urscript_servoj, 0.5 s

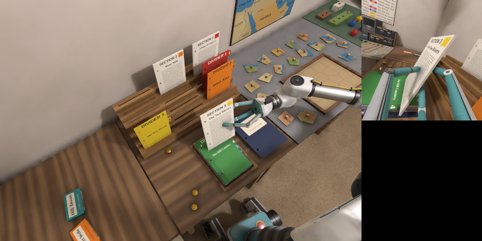R joints 37 59 -50 115 145 -41 17, 469 -1 911, 5 100 -7, 98 -7 -21, 0, tips 0 -9 198, 4 3 199, -3 3 198. Torso joints 302. Base. Camera 125 276 1607, 52 -15 -84, -41 -91 -9
servoj([0.6521, 1.0279, -0.8806, 2.0085, 2.5293, -0.7097, 0.2887])
rq_move(255)
set_thumb([0.000, -0.009, 0.198])
set_index([0.004, 0.003, 0.199])
set_middle([-0.003, 0.003, 0.198])
set_torso([0.302])
set_base([0.000, 0.000, 0.0000])

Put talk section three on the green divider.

servoj([0.8911, 1.1112, -1.1549, 2.0813, 2.4803, -0.7074, 1.1318])
rq_move(195)
set_thumb([0.000, 0.015, 0.187])
set_index([-0.029, -0.017, 0.180])
set_middle([0.028, -0.016, 0.180])
set_base([0.000, 0.000, 0.0001])
